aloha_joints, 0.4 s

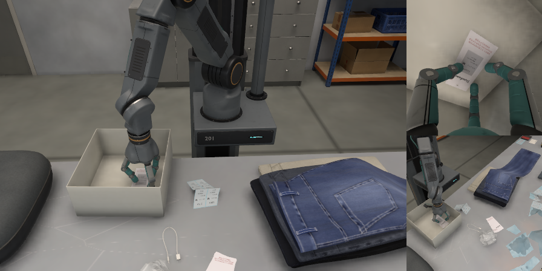R joints 38 33 120 -8 31 -133, 392 -260 20, 0 0 -100, 5 100 0, 47, tips 0 -32 146, 27 15 146, -27 16 146. Torso joints 439. Camera 1075 -115 664, -81 4 -58, 4 100 0
[0.663, 0.574, 2.093, -0.138, 0.543, -2.321, 0.33, 0.000, -0.032, 0.146, 0.027, 0.015, 0.146, -0.027, 0.016, 0.146, 0.439]

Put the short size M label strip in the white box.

[0.663, 0.560, 2.090, -0.144, 0.563, -2.326, 0.29, 0.000, -0.029, 0.145, 0.023, 0.013, 0.145, -0.023, 0.013, 0.145, 0.439]
